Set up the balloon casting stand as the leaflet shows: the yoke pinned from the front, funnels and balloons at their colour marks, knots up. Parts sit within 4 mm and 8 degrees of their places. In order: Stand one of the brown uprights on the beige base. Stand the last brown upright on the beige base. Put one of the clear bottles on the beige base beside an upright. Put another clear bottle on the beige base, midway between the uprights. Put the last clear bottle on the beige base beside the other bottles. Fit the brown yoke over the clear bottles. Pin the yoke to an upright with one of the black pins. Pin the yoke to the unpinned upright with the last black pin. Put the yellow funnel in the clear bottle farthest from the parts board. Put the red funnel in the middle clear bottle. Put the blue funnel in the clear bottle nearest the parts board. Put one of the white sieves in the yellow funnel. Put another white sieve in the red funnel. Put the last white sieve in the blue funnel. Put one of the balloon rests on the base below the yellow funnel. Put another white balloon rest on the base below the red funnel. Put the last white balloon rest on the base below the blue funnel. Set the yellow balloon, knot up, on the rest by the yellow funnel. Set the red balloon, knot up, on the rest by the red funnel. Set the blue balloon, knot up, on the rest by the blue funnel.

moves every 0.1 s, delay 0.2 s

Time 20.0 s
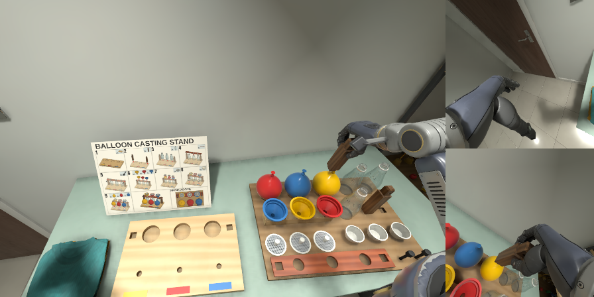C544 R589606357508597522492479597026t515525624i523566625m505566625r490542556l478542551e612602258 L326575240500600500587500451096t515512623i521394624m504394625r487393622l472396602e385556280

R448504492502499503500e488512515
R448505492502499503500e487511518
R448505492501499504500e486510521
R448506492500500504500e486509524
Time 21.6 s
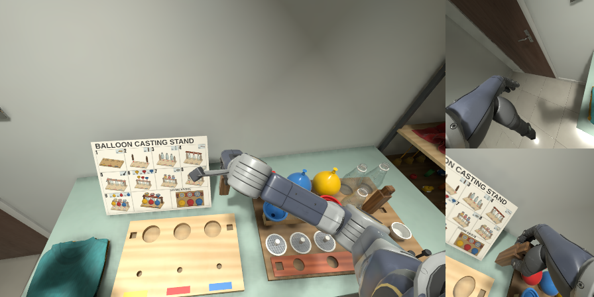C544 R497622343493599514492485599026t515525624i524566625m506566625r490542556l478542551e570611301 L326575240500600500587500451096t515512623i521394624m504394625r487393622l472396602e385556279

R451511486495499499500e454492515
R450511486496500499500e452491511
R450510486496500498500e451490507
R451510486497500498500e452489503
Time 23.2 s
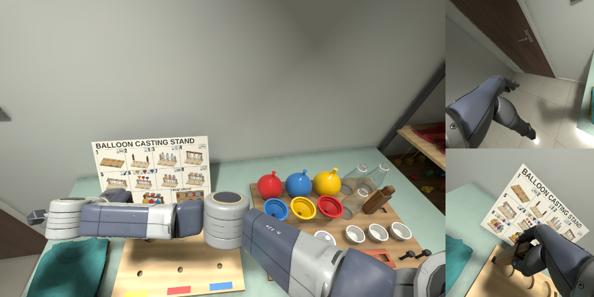C544 R420642322501600500492500600026t514525624i524566625m506566625r490542556l478542551e501593295 L327575240500600500587500451096t515512623i521394624m504394625r487393622l472396602e386556280

R502504500
R501502499
hold
hold
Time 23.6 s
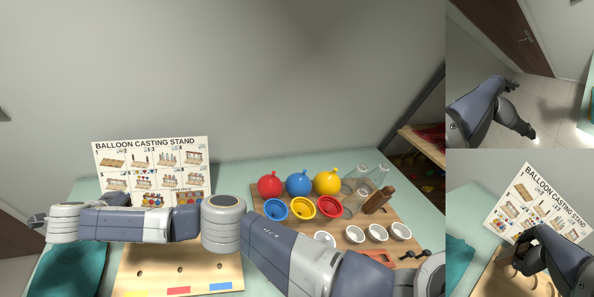C544 R419644322500600500492500600026t514525624i524566625m506566625r490542556l478542551e501594294 L327575240500600500587500451096t515512623i521394624m504394625r487393622l472396602e386556280

hold
hold
Rt504533488
hold
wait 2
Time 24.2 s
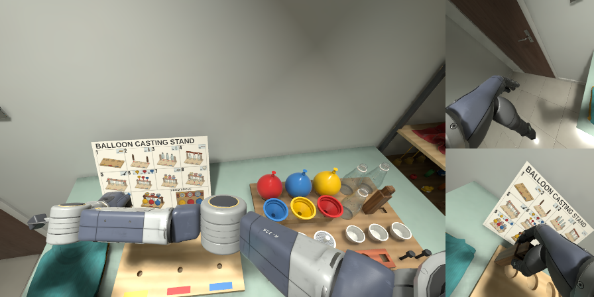C544 R419645322500600500492500600026t514525624i524566625m506566625r490542556l478542551e501594294 L327575240501600500587500451096t515512623i521394624m504394625r487393622l472396602e386556280

hold
R502499500
hold
R502498499
hold
R502499499
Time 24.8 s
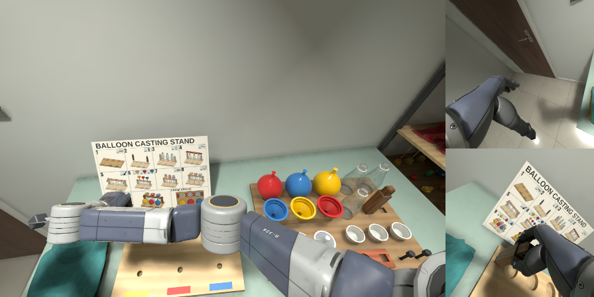C544 R419645322500600500491500600026t515525624i524566625m506566625r490542556l478542551e501594294 L327575240501600500587500451096t515512623i521394624m504394625r487393622l472396602e386556280

hold
R502501500
R501504500499500500500
R501505500
R501504500499500500500
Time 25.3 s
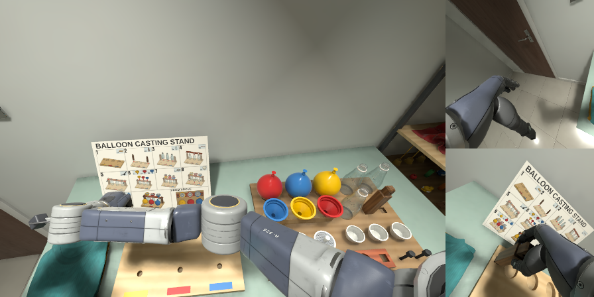C544 R419646323500600499492501600026t515525624i524566625m506566625r490542556l478542551e501595294 L327575240501600500587500451096t515512623i521394624m504394625r487393622l472396602e386556280

R502504500
R502505499
R501505499
R501504498
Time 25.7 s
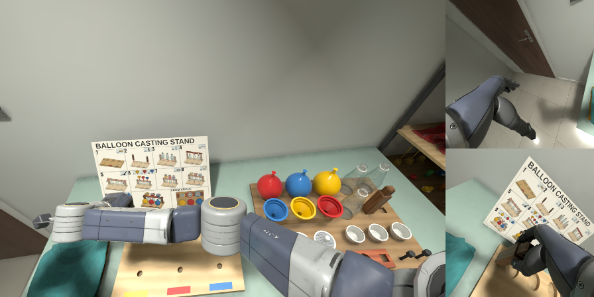C544 R419648323500600498492502600026t515525624i524566625m506566625r490542556l478542551e501595294 L327575240501600500587500451096t515512623i521394624m504394625r487393622l472396602e386556280

R501504498
R501504499
R502504499
R502504499
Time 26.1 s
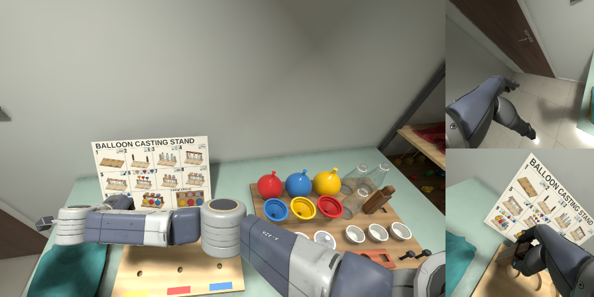C544 R419651323500600498492502600026t515525624i524566625m506566625r490542556l478542551e501596293 L327575240501600500587500451096t515512623i521394624m504394625r487393622l472396602e386556280

hold
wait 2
Rt503523493i498488496m500490496
Rt501505499i500497499m500497499
Rt500499500i500501500m500501500
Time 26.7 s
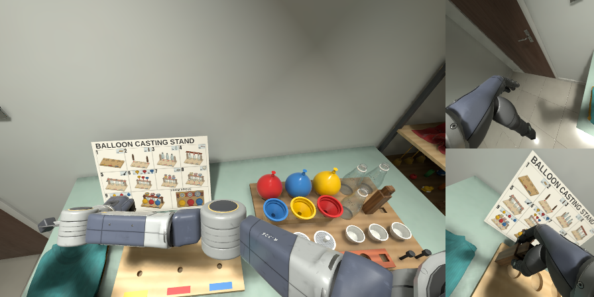C544 R419652323500600499492501600027t515525624i523566625m506566625r490542556l478542551e501596293 L327575240500600500587500451096t515512623i521394624m504394625r487393622l472396602e386556280

Rt500498500i500502500m500502500
Rt500497500i500503500m500503500
Rt500495500i500505500m500505500r500500501l500500501
Rt500490500i500511500m500511500r500500503l501498503
Rt500493500i500509500m500509500r500499503l501498505
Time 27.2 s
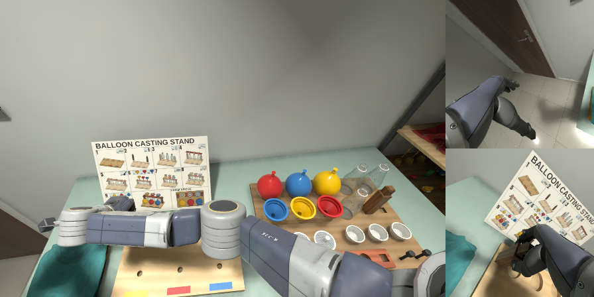C544 R419652323500600498492502600033t515521624i524569625m506569625r490542556l478542551e501596293 L327575240501600500587500451096t515512623i521394624m504394625r487393622l472396602e386556280

Rr500498507l500499503
Rr500499505
Rt501500500l500500502
Rr500500502
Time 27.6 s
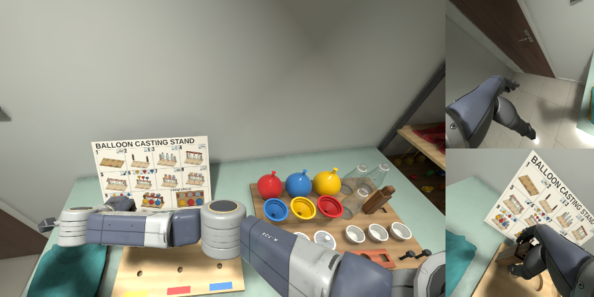C544 R419652323500600498492502600050t514514624i524579625m506579625r490540562l478540555e501596293 L327575240501600500587500451096t515512623i521394624m504394625r487393622l472396602e386556280

R501496499r500500502
R501488499l500500502
R501479500r500500501
R501473500
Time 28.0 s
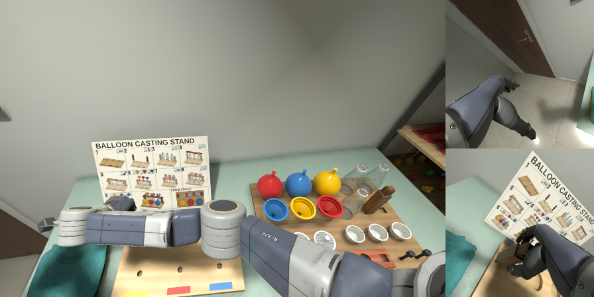C544 R419650323500600499492502600051t515514624i524579625m506579625r490541565l478540558e501596293 L327575240501600500587500451096t515512623i521394624m504394625r487393622l472396602e386556280

R502471499e497487507
R502472500l501499501
R506475501
R517483502
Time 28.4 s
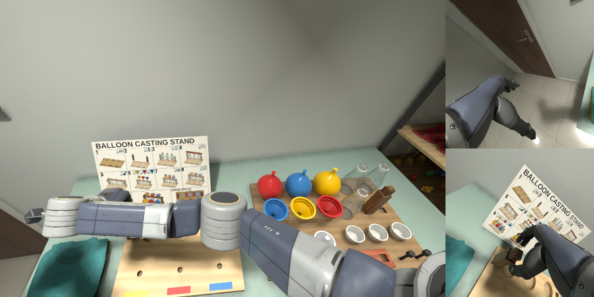C544 R419638323500600499492501600051t515514624i524579625m506579625r490541566l478540559e501591296 L327575240501600500587500451096t515512623i521394624m504394625r487393622l472396602e386556280

R531491505
R543495508
R550496509e540517519
R553497509e543516516
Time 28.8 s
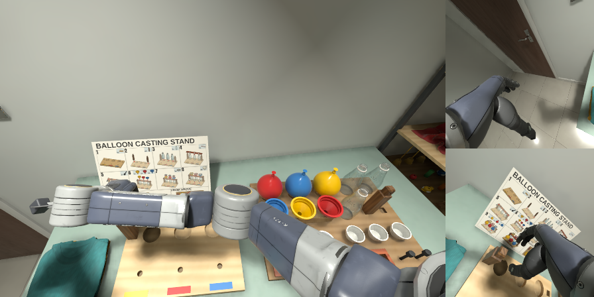C544 R431633325500600499492501600051t515514624i524579625m506579625r490540566l479539560e512596303 L327575240501600500587499451096t515512623i521394624m504394625r487393622l472396602e386556280

R553498508e544516511
R553499508e544515507
R553499508e545515504
R554499508e545514500
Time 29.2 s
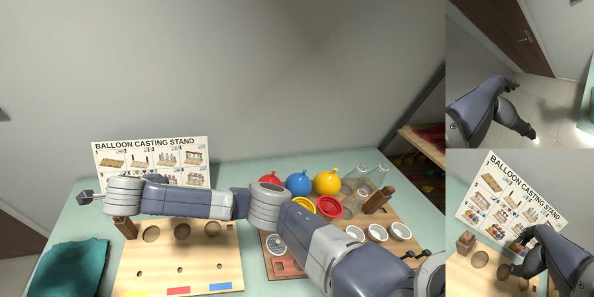C544 R453632329500600499492501600051t515514624i524579625m506579625r490540566l479539560e531603308 L326575240501600500587500451096t515512623i521394624m504394625r487393622l472396602e386556279

R554499508500501499500e545513496
R553499508e544512493
R553499507e544511489
R553498507e544510486
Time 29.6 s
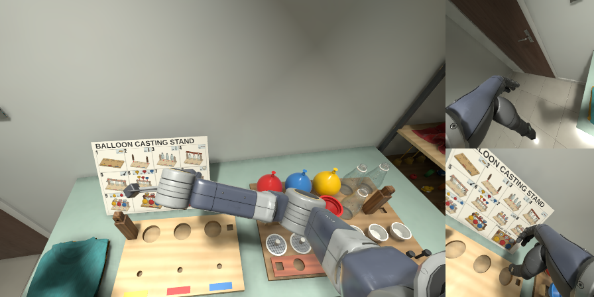C544 R476631333500600499492501600051t515514624i524579625m506579625r490540566l479539560e552609306 L326575240501600500587500451096t515512623i521394624m504394625r487393622l472396602e385556279

R553498506e544509482
R553499506e542509477
R553499506e540508474
R553500505e539507471
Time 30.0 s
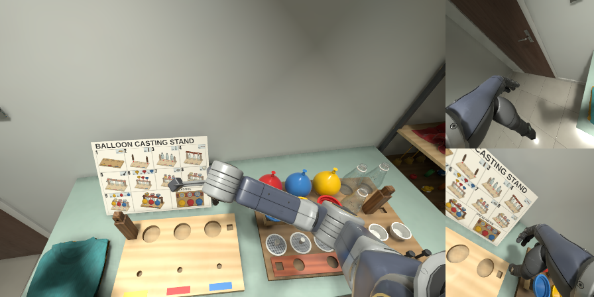C544 R500631336500600499492501600051t515514624i524579625m506579625r490540566l479539560e571614297 L326575240501600500587500451096t515512623i521394624m504394625r487393622l472396602e385556279

R554500505e536506467
R554499506e533504465
R554499506e529502465
R554499506e525501465
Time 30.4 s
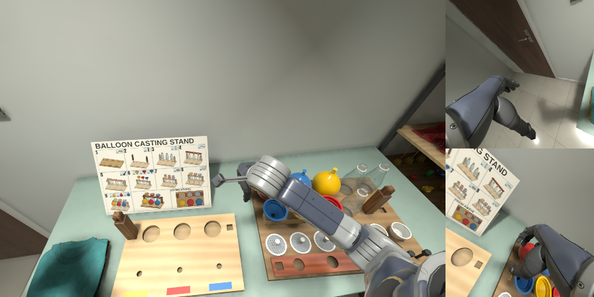C544 R522631339500600499492501600051t515514624i524579625m506579625r490540566l479539560e587617283 L326575240501600500587500451096t515512623i521394624m504394625r487393622l472396602e385556279

R553499507e522499467
R553499508501501500500e519497469
R554499508e517496472
R553499507e514495475
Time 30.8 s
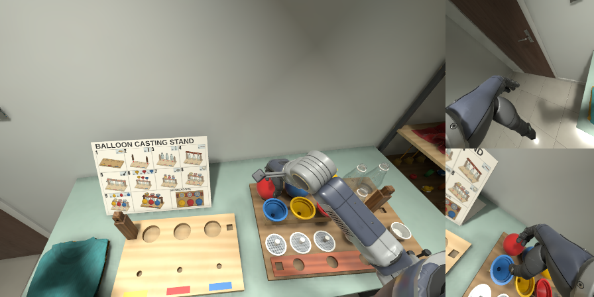C544 R546631342500600499493501600051t515514624i524579625m506579625r490540566l479539560e597617268 L326575240501600500587500451096t515512623i521394624m504394625r487393622l472396602e385556280

R553499506e512494478
R554499506e511493480
R554499505e510493483
R553499504e510492485
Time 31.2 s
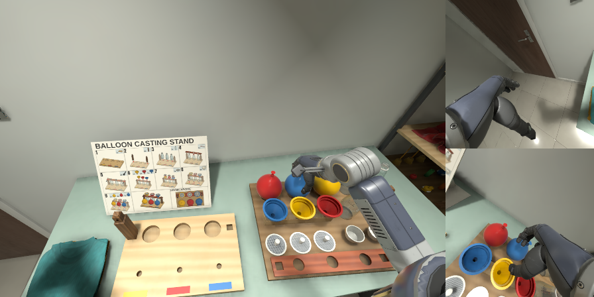C544 R569630346500600499493501600051t515514624i524579625m506579625r490540566l479539560e602614257 L326575240501600500587500451096t515512623i521394624m504394625r487393622l472396602e385556280

R553500503
R553499501
R553499500
R554500500e509489494
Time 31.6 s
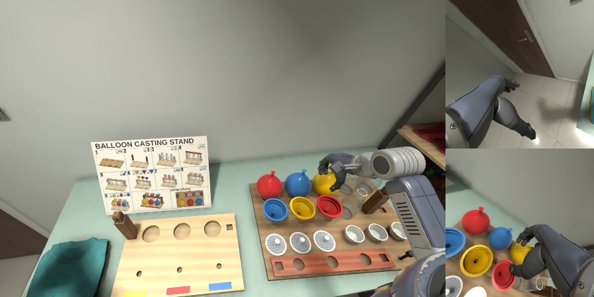C544 R592630347500600499493501600051t515514624i524579625m506579625r490540566l479539560e606611252 L326575241500600500587500451096t515512623i521394624m504394625r487393622l472396602e385556280

R553500500e510488496
R553500499e510488498
R553500498e509488501
R552500498e509487504
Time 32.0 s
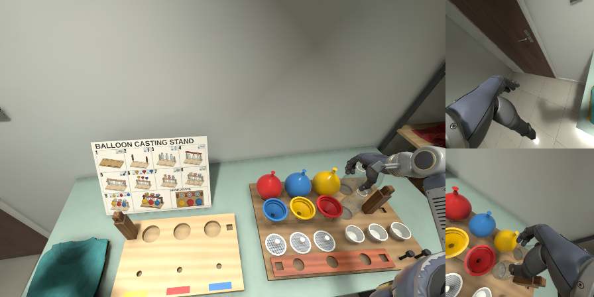C544 R615630347500600499493501600051t515514624i524579625m506579625r490540566l479539560e610605250 L326575241500600500587500451096t515512623i521394624m504394625r487393622l472396602e385556280

R548501498e508488506
R540501498e507489506
R532501498
R524502498
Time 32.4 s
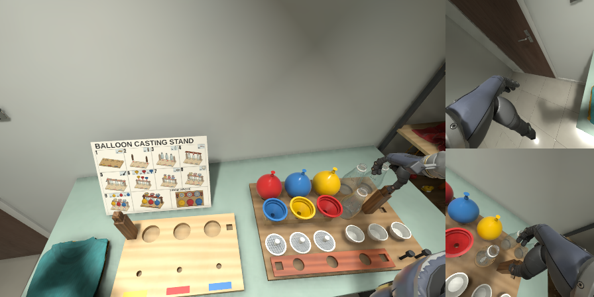C544 R636631347500600499493501600051t515514624i524579625m506579625r490540566l479539560e614600252 L326575241500600500587500451096t515512623i521394624m504394625r487393622l472396602e385556280

R515503499
R508504499
R503505498
R501505498
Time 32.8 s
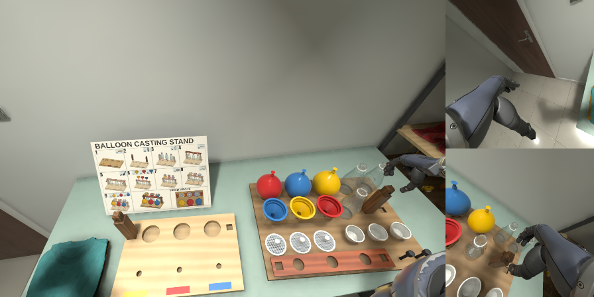C544 R644632347500600500493500600051t515514624i524579625m506579625r490540566l479539560e615598254 L326575241500600500587500451096t515512623i521394624m504394625r487393622l472396602e385556280

R500503499
R500501499
hold
hold
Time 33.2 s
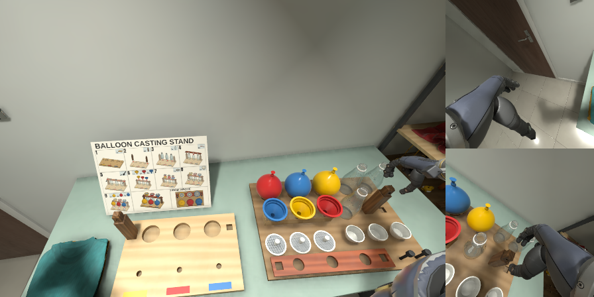C544 R644634346500600500493500600051t515514624i524579625m506579625r490540566l479539560e614599254 L326575241500600500587500451096t515512623i521394624m504394625r487393622l472396602e385556280

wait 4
R499500499
hold
R499500499
hold
hold
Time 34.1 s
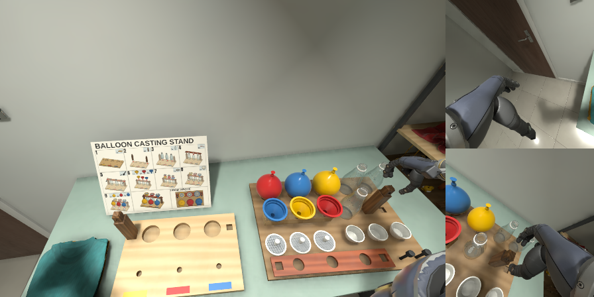C544 R643634346500600500493500600051t515514624i524579625m506579625r490540566l479539560e614599254 L326575241500600500587500451096t515512623i521394624m504394625r487393622l472396602e385556280

R500507499501500500500
R499515499
R499522499
R500525499
R500526499e495507500
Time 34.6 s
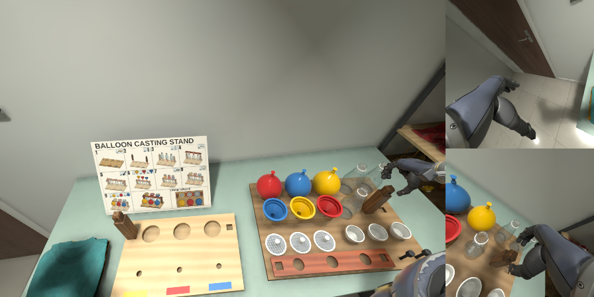C544 R643638347500600500493500600051t515514624i524579625m506579625r490540566l479539560e612602254 L326575241500600500587500451096t515512623i521394624m504394625r487393622l472396602e385556280

R500524499
R500520499
R500515499
R500507499
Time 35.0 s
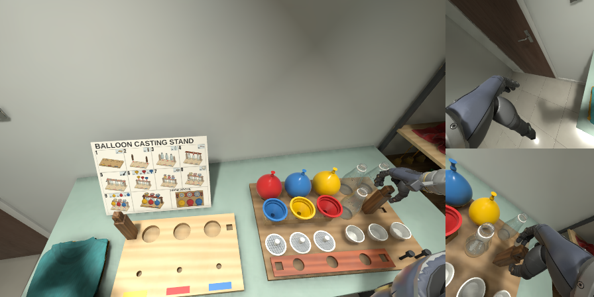C544 R643650346500600500493500600051t515514624i524579625m506579625r490540566l479539560e610605254 L326575241500600500587500451096t515512623i521394624m504394625r487393622l472396602e385556280

R500502499
hold
R500499499
hold
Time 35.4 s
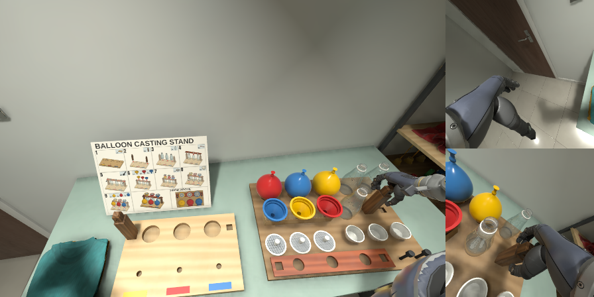C544 R643653346500600500493500600051t515514624i524579625m506579625r490540566l479539560e609606254 L326575241500600500587500451096t515512623i521394624m504394625r487393622l472396602e385556280

hold
Rt500505500i500495500m500495500
hold
Rt500505500i500495500m500495500
Rt500504500i500495500m500495500
Rt500504500i500495500m500495500
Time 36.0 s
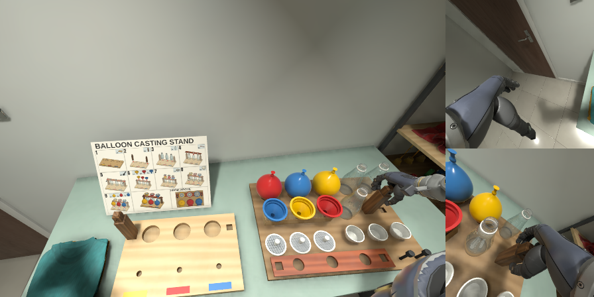C544 R643653346500600500493500600042t515518624i524575625m506575625r490540566l479539560e609606254 L326575241500600500587500451096t515512623i521394624m504394625r487393622l472396602e385556280

Rt500504500i500496500m500495500
Rt500504500i500496500m500495500
Rt499505500i500496500m500495500
Rt499500500i500495500m500499500
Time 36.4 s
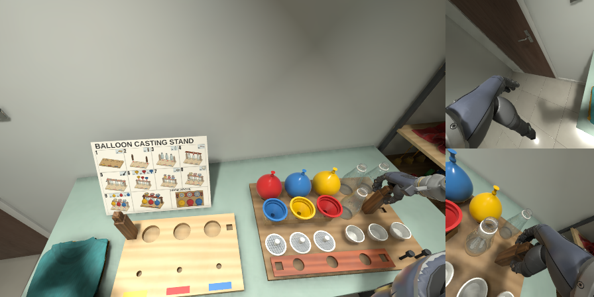C544 R643653346500600500493500600032t516522625i524569625m506569625r490540566l479539560e609606254 L326575241500600500587500451096t515512623i521394624m504394625r487393622l472396602e385556280

Rt500502499i500499500m500499499
Rt501515496i499495498m500493497r500500499l500500499
Rt503528491i498490496m500488495r500500497l500500497
Rt504535487i498484495m500484493l501500497
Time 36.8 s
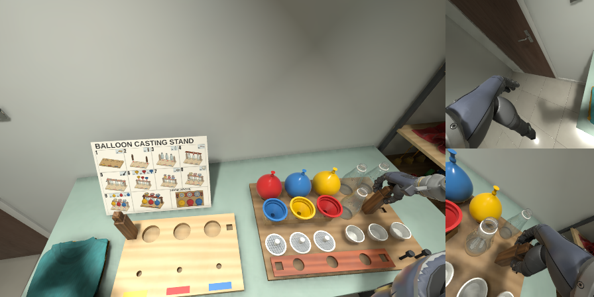C544 R643653346500600500493500600030t515523624i524567626m506567625r490540566l479539560e609606254 L326575241500600500587500451096t515512623i521394624m504394625r487393622l472396602e385556280

Rt503533488m499484493r500500497
R500494499r500500497l501501497
R500484499
R500472500r500500497l500500498
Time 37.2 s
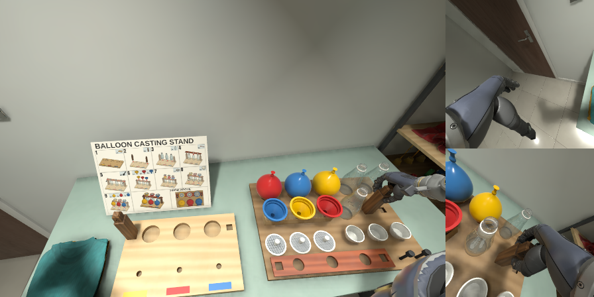C544 R643653346500600500493500600026t515526624i524567625m506567625r490540562l479539556e609606254 L326575240500600500587500451096t515512623i521394624m504394625r487393622l472396602e385556280

R499461501r500500497l500500498
R497454504e512481502
R494450507501500500500e513478504
R489449511502500499500r499501498l500501499e511480507
